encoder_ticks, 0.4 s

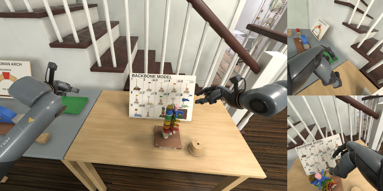R joints 93 105 -102 117 -89 19 -99, 559 -218 1071, 27 72 -64, 89 -44 -12, 20, tips 17 21 123, 26 72 125, 6 43 75, -13 40 67. L joints 5 53 1 130 22 -80 115, 583 354 1084, 66 -39 -64, -42 -90 11, 26, tips 17 -17 108, 27 -76 110, 6 -44 75, -13 -41 66. Torso joints 657. Base. Head 3 39. Camera 135 4 1422, 77 4 -63, 5 -100 0
3102,3241,883,3384,1030,2267,924,20,17,21,123,26,72,125,6,43,75,-13,40,67,2105,2647,2054,3526,2296,1143,3352,26,17,-17,108,27,-76,110,6,-44,75,-13,-41,66,657,0,0,2048,2081,2494

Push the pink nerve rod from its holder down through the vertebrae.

3068,3183,882,3393,1050,2217,870,20,17,21,123,26,71,125,6,44,74,-13,40,67,2104,2647,2054,3527,2296,1143,3353,27,17,-17,108,27,-76,110,6,-44,75,-13,-41,66,657,0,0,2048,2081,2494
